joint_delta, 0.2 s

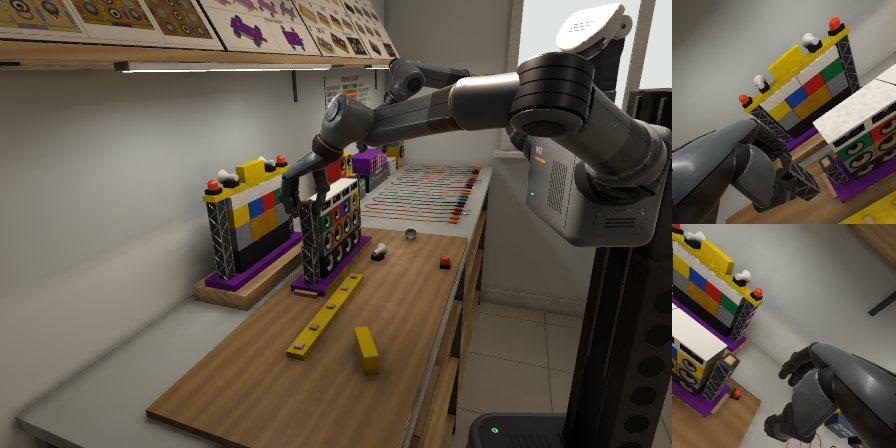R joints 113 104 -93 109 -92 75 -133, 523 -317 297, 0 1 -100, 95 -31 0, 53, tips 17 12 124, 27 82 125, 6 82 125, -16 82 121. L joints 112 62 -103 98 90 -49 47, 674 103 241, 0 0 -100, -96 29 0, 25, tips 17 -27 123, 25 -68 125, 6 -68 125, -14 -63 121. Torso joints 629. Base. Camera 544 947 508, 8 -94 -34, -100 -7 -5

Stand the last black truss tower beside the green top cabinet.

R500498500499500502501501t500499500i500499500m500499500r500500500 L497440527447517488485485t502484495i499509497m500508497r499499500 B500500500
